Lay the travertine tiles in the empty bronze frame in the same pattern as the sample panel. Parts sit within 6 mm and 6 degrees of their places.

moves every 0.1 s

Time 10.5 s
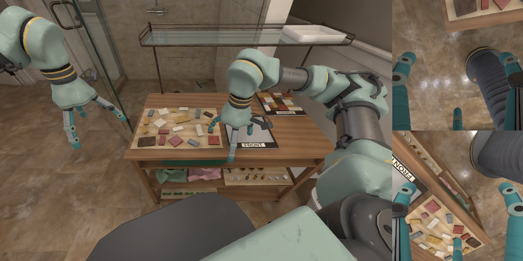C546 R533597333500600500407500464142t500418647i571541647m429541647e602551329 L424580334500600500593500536142t500582647i571459647m429459647e387533275 E478546

R500499499 L500499498
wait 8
Lt500499500i498501500m502501500
Lt500498499i494503501m506503501
Lt500498499i480512506m520512506
Lt500496500i480512505m520512505
Lt500495501i480512504m520512504
Lt500494500i479512501m521512501
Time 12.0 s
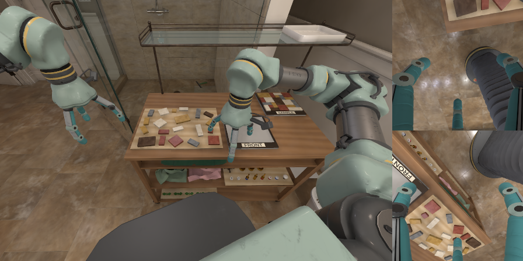C546 R533597333500600500407500464142t500418647i571541647m429541647e602551329 L424580334500600500593500536112t500577646i550471652m450471652e387533275 E478546

Lt500493500i480512499m520512499
Lt500494500i480512498m520511498
Li480511496m520511496
Li483509495m517509495
Li489506496m511506496
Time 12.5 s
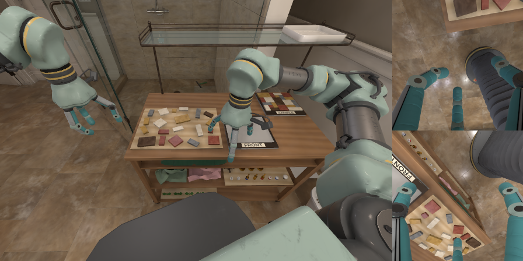C546 R533597333500600500407500464142t500418647i571541647m429541647e602551329 L424580334500600500593500536061t500569647i520488649m480488649e387533275 E478546

hold
Lt500501500
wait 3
L499498498
hold
hold
L500498498 B501500498
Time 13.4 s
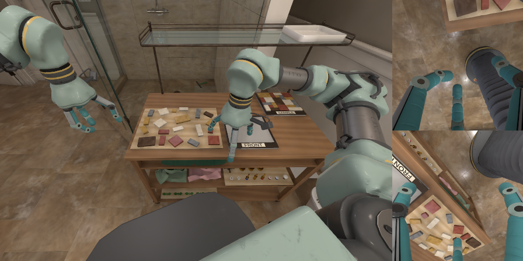C546 R533597333500600500407500464142t500418647i571541647m429541647e602551329 L424580334500600500593500536054t500570647i515491647m485491647e387532275 E478546

B503498492
B505496482
B508493471
R501499500 B512491462
B515488453
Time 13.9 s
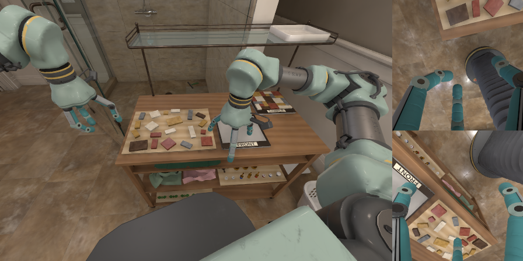C546 R533597334500600500407500464142t500418647i571541647m429541647e602551330 L424579334500600500593500536054t500570647i515491647m485491647e387532276 E478546

B517486445
B519484437
B521483430
L501498498 B522481424
B523480419
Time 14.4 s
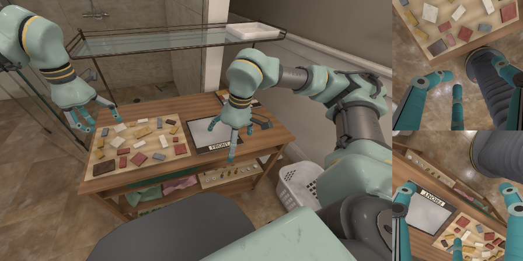C546 R533597333500600500407500464142t500418647i571541647m429541647e602551329 L424580334500600500593500536054t500570647i515491647m485491647e387532275 E478546

B525479416
B526478414
B526478413
B525478413
R501499498 B525478414
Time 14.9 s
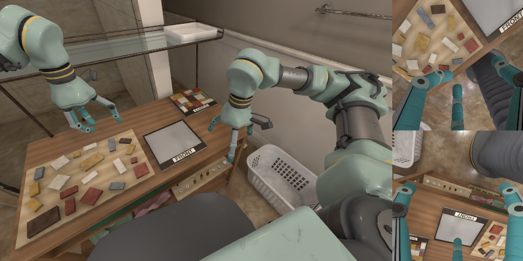C546 R533597333500600500407500464142t500418647i571541647m429541647e602551329 L424580334500600500593500536054t500570647i515491647m485491647e387532275 E478546

B525478416
B524480420
B522481424
B520483430
B519485437
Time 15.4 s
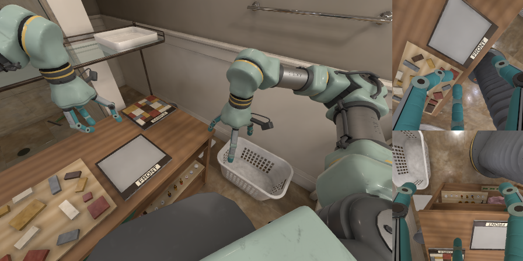C546 R533597333500600500407500464142t500418647i571541647m429541647e602551328 L424580334500600500593500536054t500570647i515491647m485491647e387532275 E478546

B517487445
B514488453
B511491462
B509493472
B506496482
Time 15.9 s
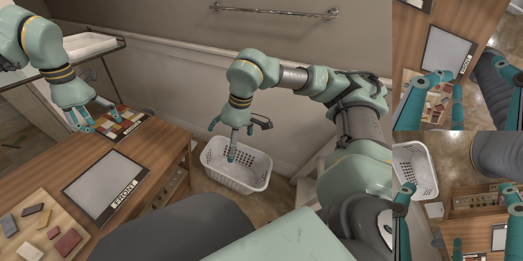C546 R533597333500600500407500464142t500418647i571541647m429541647e601551329 L424579334500600500593500536054t500570647i515491647m485491647e386532275 E478546

B502498492
hold
hold
hold
hold
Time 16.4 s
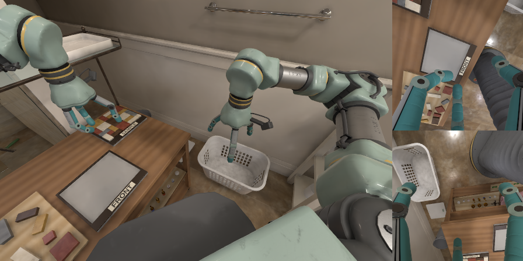C546 R533597333500600500407500464142t500418647i571541647m429541647e602551330 L424579334500600500593500536054t500570647i515491647m485491647e387532276 E478546

hold
hold
hold
hold
E506500
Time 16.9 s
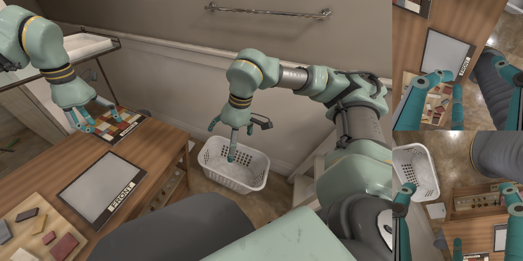C546 R533597333500600500407500464142t500418647i571541647m429541647e602551329 L424580334500600500593500536054t500570647i515491647m485491647e387532275 E478546

E524500
E554500
E589500
E620500
E643500
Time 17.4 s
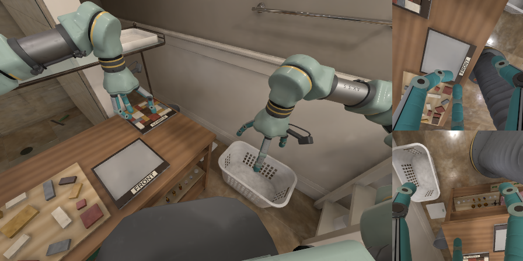C546 R561597320500600500400500492142t500418647i571541647m429541647e626551296 L457579352500600500600500508054t500570647i515491647m485491647e404532307 E495546

E654500
E654500
E641501
E617501
E583500
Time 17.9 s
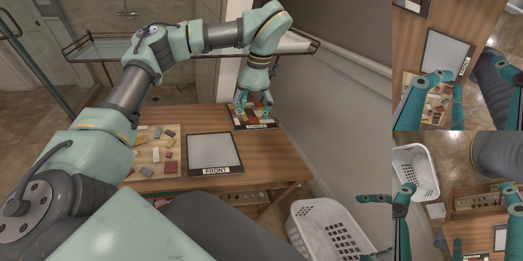C546 R607597256500600500422500562142t500418647i571541647m429541647e638551194 L553579350500600500578500438054t500570647i515491647m485491647e483532353 E538546

hold
hold
hold
hold
hold
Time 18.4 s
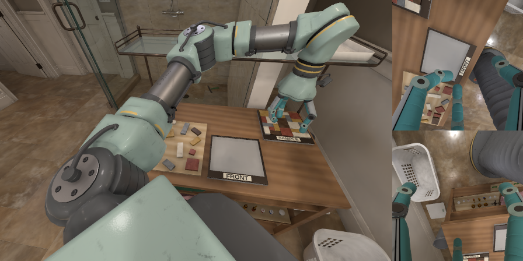C546 R610597238500600500433500574142t500418647i571541647m429541647e631551172 L572580340500600500567500426054t500570647i515491647m485491647e504532354 E547546

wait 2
L492502500t500502500
L483507501
L466515503500501500500t500502500
L451523505500502500500t500502500
L436530507t500501500
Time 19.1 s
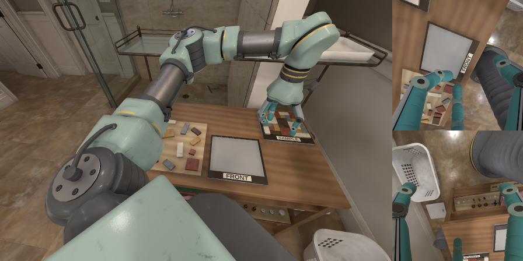C546 R610597238500600500433500574142t500418647i571541647m429541647e630551173 L563584341500600500567500425056t500573647i515491647m485491647e495536358 E547546

L428534508500503500500
L424536508
L423537507500503500500
L423537507
L423536507499503500500
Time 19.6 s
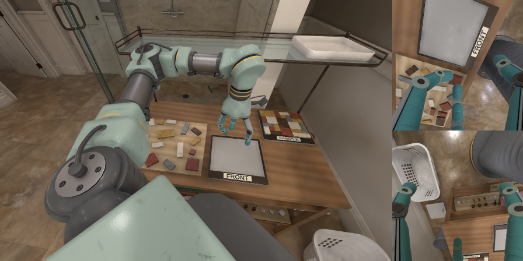C546 R610597238500600500433500574142t500418647i571541647m429541647e631551172 L532600345501600501564500423056t500573647i515491647m485491647e464546363 E547546

L424536507
L424537507499503501500
L424537507500503501500
L424537507
L424536507500502500500
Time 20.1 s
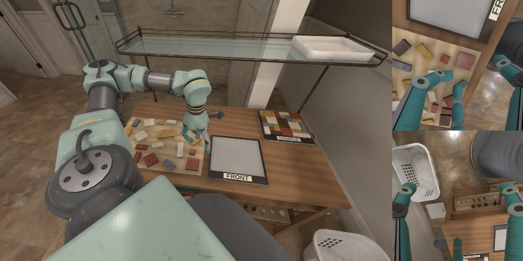C546 R610597238500600500433500574142t500418647i571541647m429541647e631551172 L500616349500600500561500420056t500573647i515491647m485491647e430554355 E547546

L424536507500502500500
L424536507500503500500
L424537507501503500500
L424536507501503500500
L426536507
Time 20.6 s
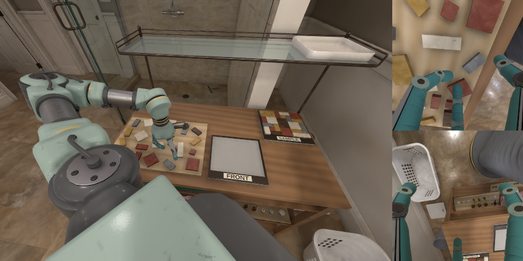C546 R610597238500600500433500574142t500418647i571541647m429541647e631551173 L468632352501600500557500418056t500573647i515491647m485491647e402553335 E547546

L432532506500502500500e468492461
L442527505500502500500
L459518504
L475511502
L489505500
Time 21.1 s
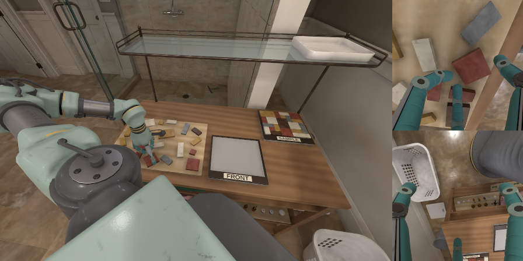C546 R610597238500600500433500574142t500418647i571541647m429541647e632551173 L445644355501600500555499417056t500573647i515491647m485491647e393551323 E547546

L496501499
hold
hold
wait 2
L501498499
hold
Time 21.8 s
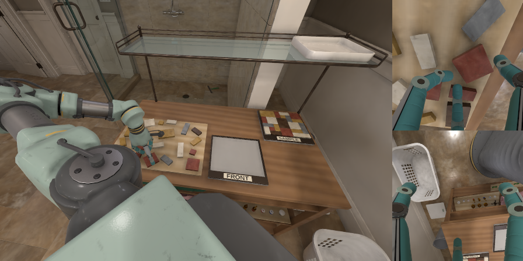C546 R610597238500600500433500574142t500418647i571541647m429541647e632551173 L444644355500600500555500417056t500573647i515491647m485491647e392551322 E547546

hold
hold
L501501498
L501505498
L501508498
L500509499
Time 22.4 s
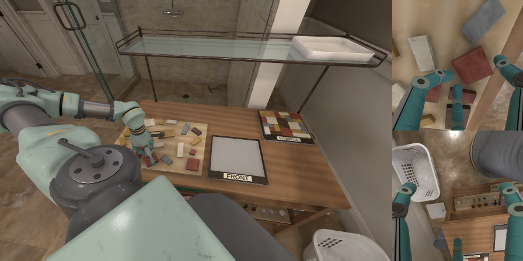C546 R610597238500600500433500574142t500418647i571541647m429541647e632551173 L445646355500600500555500417056t500573647i515491647m485491647e393551323 E547546

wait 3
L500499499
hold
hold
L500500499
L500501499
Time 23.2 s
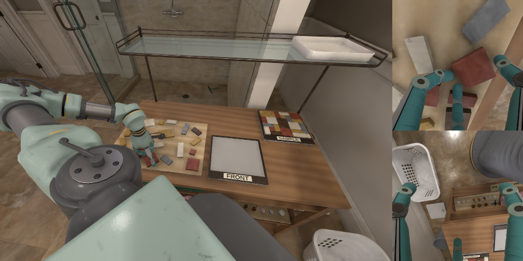C546 R610597238500600500433500574142t500418647i571541647m429541647e632551173 L445648355500600500555500417056t500573647i515491647m485491647e393551324 E547546

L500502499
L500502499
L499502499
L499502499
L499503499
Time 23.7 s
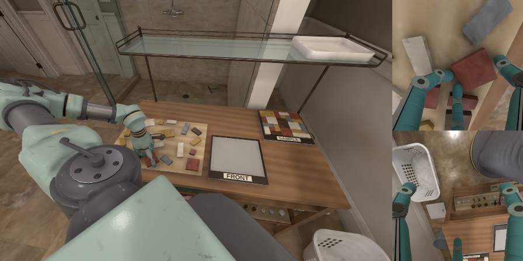C546 R610597238500600500433500574142t500418647i571541647m429541647e631551173 L445649355501600500555500417056t500573647i515491647m485491647e394552325 E547546

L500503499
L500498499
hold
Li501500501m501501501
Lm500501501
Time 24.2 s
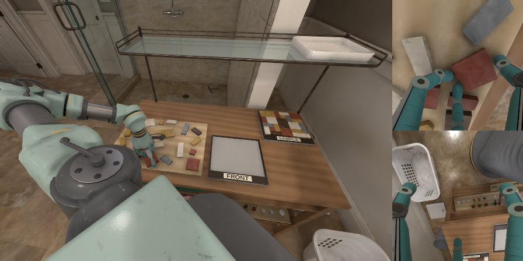C546 R610597238500600500433500574142t500418647i571541647m429541647e632551173 L445649355500600500555500417056t500573647i515491647m485491647e394551325 E547546

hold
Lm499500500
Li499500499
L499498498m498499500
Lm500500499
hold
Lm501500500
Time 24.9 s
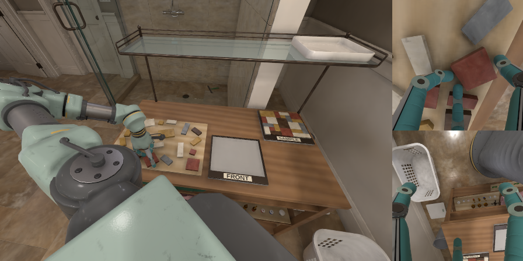C546 R610597238500600500433500574142t500418647i571541647m429541647e632551173 L445649355501600500555500417056t500573647i514492646m485491646e394551324 E547546

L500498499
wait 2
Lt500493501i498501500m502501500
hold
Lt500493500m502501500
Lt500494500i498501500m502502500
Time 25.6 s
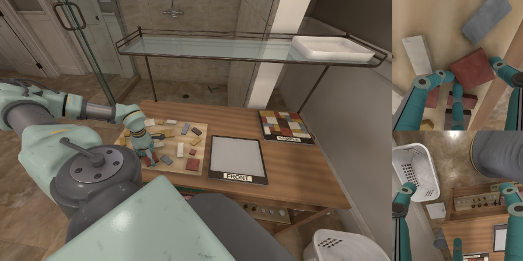C546 R610597238500600500433500574142t500418647i571541647m429541647e632551173 L445649355500600500555500417048t500566647i513492646m487492647e394551324 E547546

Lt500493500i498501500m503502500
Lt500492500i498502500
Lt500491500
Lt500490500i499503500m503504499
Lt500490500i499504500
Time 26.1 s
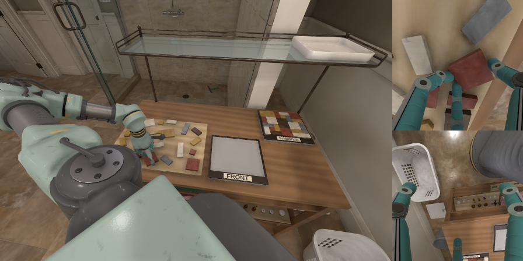C546 R610597238500600500433500574142t500418647i571541647m429541647e631551173 L445649355500600500555500417045t500562647i512491647m488491648e394551324 E547546

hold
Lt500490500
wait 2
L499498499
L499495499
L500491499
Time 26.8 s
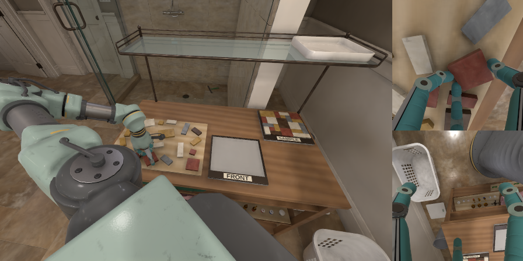C546 R610597238500600500433500574142t500418647i571541647m429541647e631551173 L445648355500600500555500417045t500561646i513491648m489491648e394551324 E547546

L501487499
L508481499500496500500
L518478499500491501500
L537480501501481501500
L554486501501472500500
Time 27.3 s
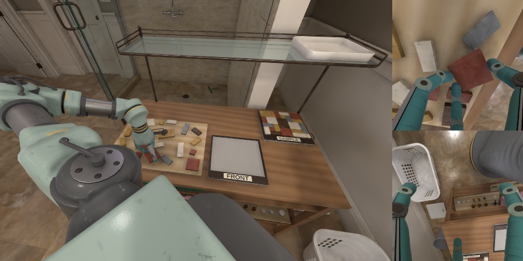C546 R610597238500600500433500574142t500418647i571541647m429541647e632551173 L450642355500600500563500422045t500561646i513491648m489490648e395551325 E547546

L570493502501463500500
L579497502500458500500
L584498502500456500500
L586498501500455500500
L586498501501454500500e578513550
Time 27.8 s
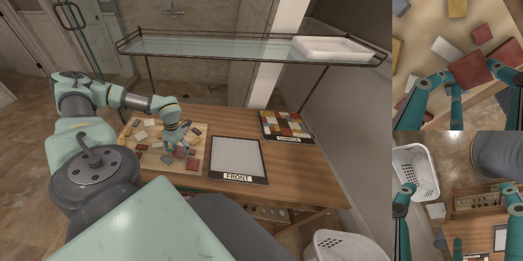C546 R610597238500600500433500574142t500418647i571541647m429541647e631551173 L482640356499600500595501470045t500561646i513491648m489490648e417558347 E547546

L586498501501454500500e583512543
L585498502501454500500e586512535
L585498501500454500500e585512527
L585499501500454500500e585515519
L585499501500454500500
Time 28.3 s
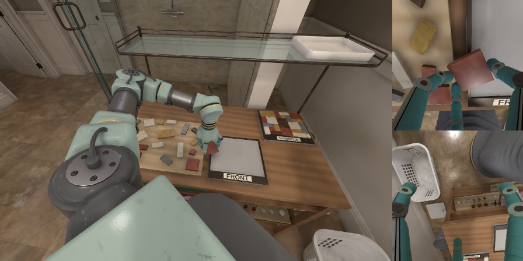C546 R610597238500600500433500574142t500418647i571541647m429541647e631551172 L519640356498600500593502537045t500561646i513491648m489490648e452563362 E547546

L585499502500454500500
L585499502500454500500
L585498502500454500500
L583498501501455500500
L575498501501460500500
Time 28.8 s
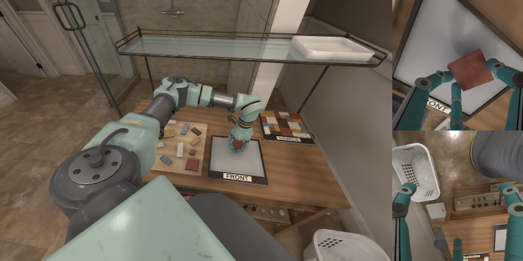C546 R610597238500600500433500574142t500418647i571541647m429541647e631551172 L555641357498600498549503587045t500561646i513491648m489490648e487569360 E547546

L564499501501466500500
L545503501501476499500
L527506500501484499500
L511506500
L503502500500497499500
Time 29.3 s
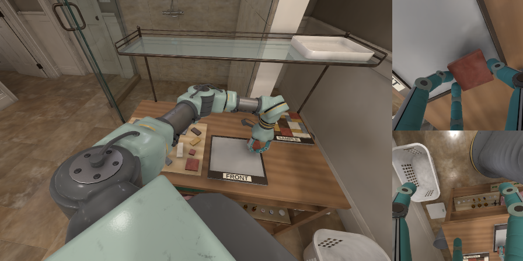C546 R610598238500600500433500574142t500418647i571541647m429541647e630551172 L574643357498600497516503599045t500561646i513491648m489490648e505573354 E547546

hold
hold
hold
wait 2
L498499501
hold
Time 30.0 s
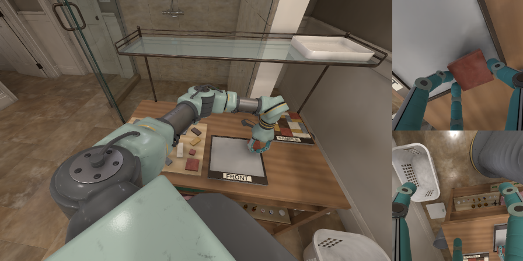C546 R610597238500600500433500574142t500418647i571541647m429541647e631551172 L575643357499600497515503599045t500561646i513491648m489490648e505573354 E547546

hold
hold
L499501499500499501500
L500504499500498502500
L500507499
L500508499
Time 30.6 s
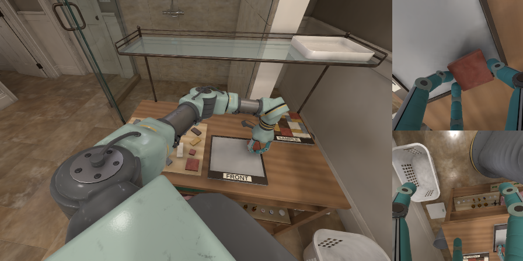C546 R610597238500600500433500574142t500418647i571541647m429541647e631551172 L575645357497600497514503599045t500561646i513491648m489490648e507574353 E547546

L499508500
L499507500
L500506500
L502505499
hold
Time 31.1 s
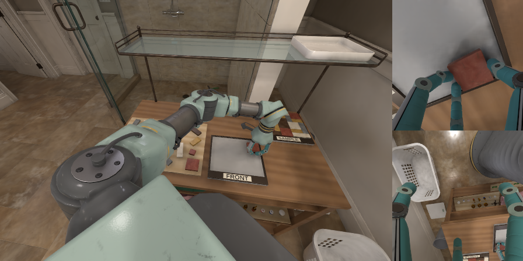C546 R610597238500600500433500574142t500418647i571541647m429541647e631551172 L575649358497600497514503599045t500561646i513491648m489490648e508576352 E547546

hold
hold
hold
Lt500506499i504501500m501500500
Lt500508499i504502500m501500500
Lt500508499i504502500m499500500
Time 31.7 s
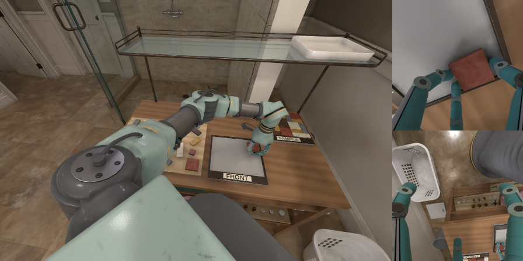C546 R610597238500600500433500574142t500418647i571541647m429541647e631551172 L576649357497600497514503599050t500567645i516492648m490491648e508576352 E547546

Lt500505499i503501500m499500500
Lt500502500i501499499
Lt500500501i500498499
Lt500499501i498499499m498500499
Lt500499501m497500500
Lt500500501
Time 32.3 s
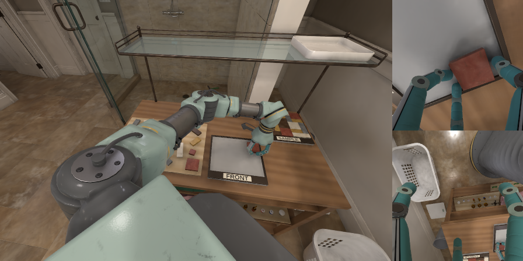C546 R610597238500600500433500574142t500418647i571541647m429541647e631551172 L576649357497600497514503599053t500570646i516491647m487491648e508576352 E547546

Lm498500500
Lt500501500m498500499
Lt500502500
Lm499501499
L499499500501500499500t500502500
L498498499505501498500
L498498498511501496500t500501500
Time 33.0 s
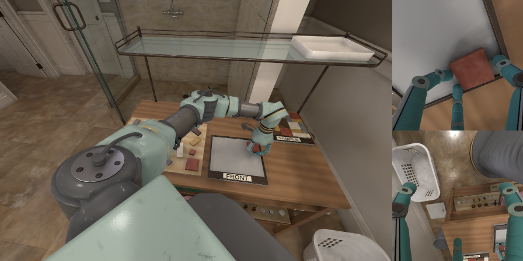C546 R610598238500600500433500574142t500418647i571541647m429541647e630551172 L575649357498600500514500599056t500573646i515492647m485491647e507576352 E547546

L498497498514501496500
L499498499513501496500
L500498504509500498500
L502499510
L503499514
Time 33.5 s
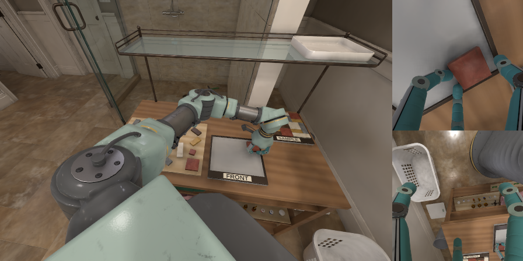C546 R610597238500600500433500574142t500418647i571541647m429541647e631551172 L576648360502599515514485598056t500573646i515491647m485491647e505576353 E547546

L504499515
L502499511
L501498507i499500499
hold
hold
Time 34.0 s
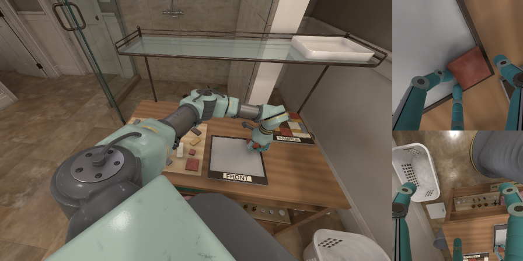C546 R610597238500600500433500574142t500418647i571541647m429541647e631551172 L577648363502599515514485598056t500573646i515491646m485491647e507575353 E547546

L499497499
L498496498i500501500
L498496498i501501500
L498497498
hold
hold
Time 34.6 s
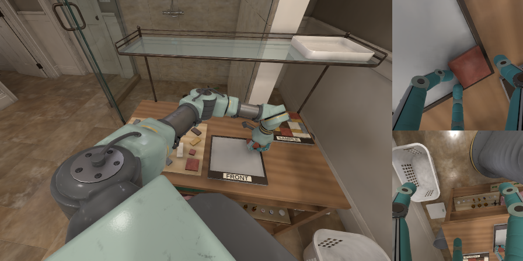C546 R610597238500600500433500574142t500418647i571541647m429541647e631551172 L577648363502599515514485598056t500573646i515492646m485491647e506575353 E547546

hold
L499492499
L498486500
L491480501
L481480502499499500500
L463485506499497500500
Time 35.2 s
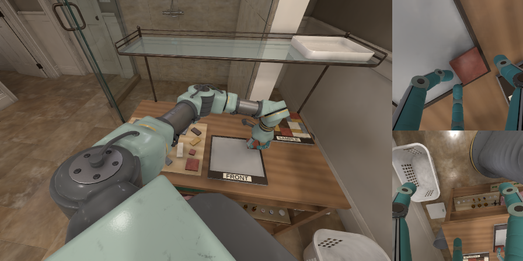C546 R610598238500600500433500574142t500418647i571541647m429541647e630551172 L575643363502599515514485598056t500573646i515492646m485491647e504572355 E547546

L446491509498496500500
L429497512497495501500
L420499513497494501500
L415499514496493501500
L414498514497493500500
